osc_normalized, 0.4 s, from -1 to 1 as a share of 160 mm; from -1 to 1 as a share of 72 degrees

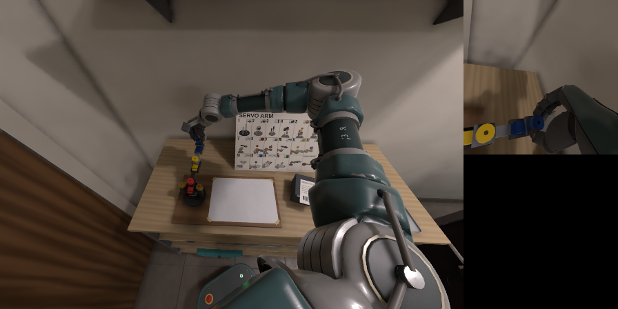R 619 -151 210, -1 0 -100, 95 32 -1, 19, tips 15 30 124, 24 64 125, 7 63 126, -10 42 56, -22 41 51. Base. Head -29 50. Camera 122 -41 690, 56 -31 -77, -49 -87 0

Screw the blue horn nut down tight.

[0.002, 0.005, -0.001, -0.002, -0.007, -0.576, 0.91, 0.000, 0.000, 0.000, 0.000, 0.000, 0.000, 0.000, 0.000, 0.000, 0.000, 0.000, 0.000, 0.000, 0.000, 0.000, 0.000, 0.000, 0.000, 0.000, 0.000]
